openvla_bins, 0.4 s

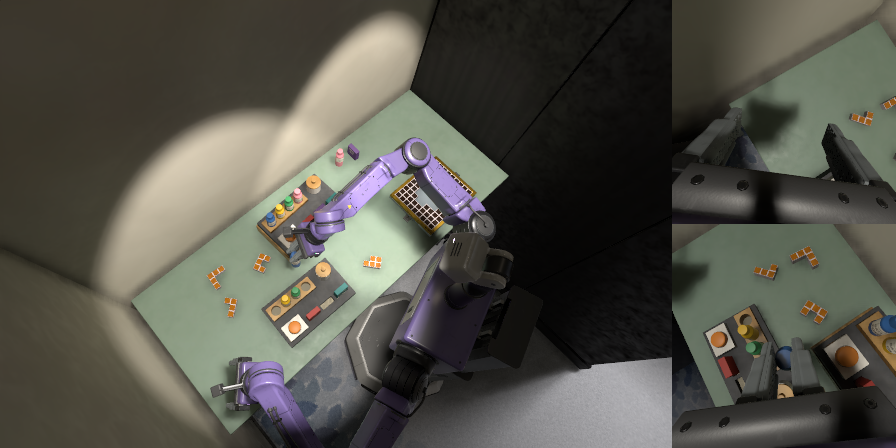R -128 92 1272, -53 48 70, -36 -87 33, 20. L -269 421 1113, -54 32 78, -2 -93 36, 94. Base. Camera 1444, 5 -37 -93

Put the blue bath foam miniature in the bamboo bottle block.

96 191 103 130 120 108 46 128 128 128 128 128 128 255 128 128 128
